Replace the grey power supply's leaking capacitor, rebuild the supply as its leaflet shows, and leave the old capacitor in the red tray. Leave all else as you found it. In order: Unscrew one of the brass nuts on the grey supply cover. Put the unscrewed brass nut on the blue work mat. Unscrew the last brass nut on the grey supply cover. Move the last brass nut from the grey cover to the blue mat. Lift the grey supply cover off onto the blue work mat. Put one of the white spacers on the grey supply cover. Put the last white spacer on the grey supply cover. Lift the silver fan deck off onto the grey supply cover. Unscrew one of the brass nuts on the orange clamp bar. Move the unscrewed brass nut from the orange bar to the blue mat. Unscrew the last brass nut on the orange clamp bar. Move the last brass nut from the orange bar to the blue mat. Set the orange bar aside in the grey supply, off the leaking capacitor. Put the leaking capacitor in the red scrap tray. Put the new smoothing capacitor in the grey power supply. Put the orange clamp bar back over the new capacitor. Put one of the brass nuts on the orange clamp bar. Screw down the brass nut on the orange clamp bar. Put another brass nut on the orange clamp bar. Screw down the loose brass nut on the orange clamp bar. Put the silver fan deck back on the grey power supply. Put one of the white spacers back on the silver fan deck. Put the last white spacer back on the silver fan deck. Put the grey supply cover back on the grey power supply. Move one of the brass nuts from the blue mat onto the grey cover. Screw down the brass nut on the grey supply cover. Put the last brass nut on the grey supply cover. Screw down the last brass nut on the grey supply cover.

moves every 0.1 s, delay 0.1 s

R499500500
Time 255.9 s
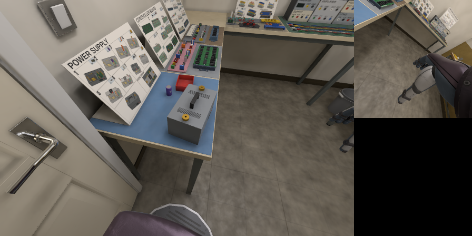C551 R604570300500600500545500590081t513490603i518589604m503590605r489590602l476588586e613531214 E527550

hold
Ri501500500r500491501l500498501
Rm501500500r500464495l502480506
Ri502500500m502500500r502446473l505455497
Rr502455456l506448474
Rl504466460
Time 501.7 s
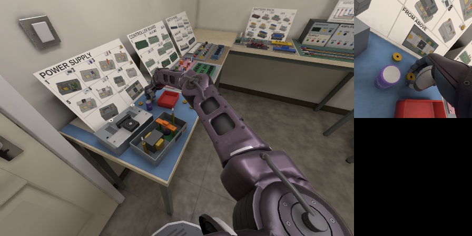C546 R463615400500600500425500566016t513525604i520553606m505554605r492536547l482535542e516555331 E469546

Rt499500500i500499500m500500501
Rt499498500i500502500m500502500
R500499498t499496500i500504500m500504500
R500492498t500496500i500505500m500505500
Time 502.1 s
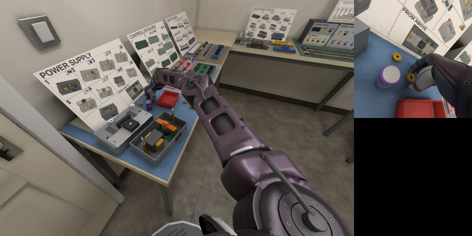C546 R463615400500600500425500566021t512522604i520555606m505556605r492536547l482535542e517555331 E469546

R500482497500499500500m500504500
R503475491500494500500t500499500i500503500m500501500r500500501l500500502
R507474482500486500500r500498505l500499502
R512472470500476500500t501500500r500499504l501498505
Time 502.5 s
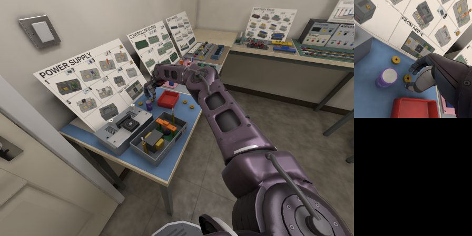C546 R465607397500600500420500560027t512519604i520560606m505559605r492535548l482535544e523548332 E469546

R516471461500467500500i500500499r500499506l500499503
R519474453500461500500m500501500l501498503
R520479450500458500500r500499504l500499502
R521482449500457500500r500500502l501499502
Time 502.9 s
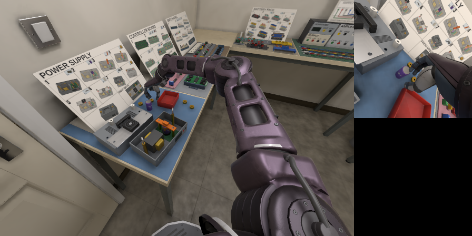C546 R472598380500600501401500515027t513519604i520560605m505559605r492534554l482532548e540543332 E469546

R521483449499456500500e527499495
R521484448499456500500r500500501l500500501e521498496
R521484448499456500500e517496496
R521484449499457500500e514495496
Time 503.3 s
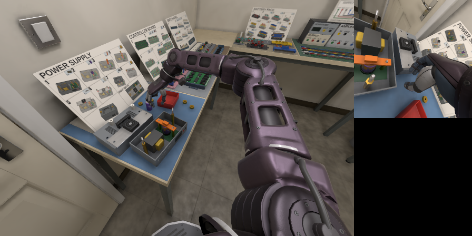C546 R479592363500600501407500464028t513519604i520560605m505560605r492534555l482532549e548543331 E469546

R520486452499459500500l500501501e510495497
R516494459499465499500e506493497
R512502468499473499500e504496498
R507510481499484499500e500499500
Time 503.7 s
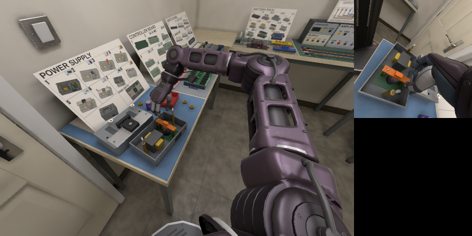C546 R487589345500600501439501421028t513519604i520560605m505560605r492534556l482533550e554540329 E469546

R503513491499493500500
hold
R499504498
R499500499
